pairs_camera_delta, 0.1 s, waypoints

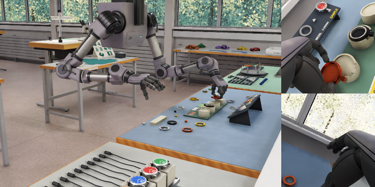R 67 -5 1544, 59 81 1, 62 -44 -65, 96, tips 15 -12 123, 26 105 124, 5 106 125, -16 106 122, -40 102 103. L 477 27 1950, -1 97 24, -43 -22 88, 28, tips 15 -18 109, 24 -76 110, 5 -45 63, -12 -43 56, -28 -40 51. Base. Camera 563, 1 -97 -24

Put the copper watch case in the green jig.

R: position x=+0 y=+0 z=+1 rotation rx=+0.3 ry=-0.1 rz=+0.2 | L: position x=+2 y=+5 z=-16 rotation rx=+0.2 ry=-5.1 rz=-1.8 grip=-15 thumb thumb_x=+2 thumb_y=-12 thumb_z=-3 index index_x=-1 index_y=+11 index_z=-4 middle middle_x=+0 middle_y=+0 middle_z=+0 ring ring_x=+0 ring_y=+0 ring_z=+0 little little_x=+0 little_y=+0 little_z=+0 | base forward=+0 left=+0 turn_left=+0.0
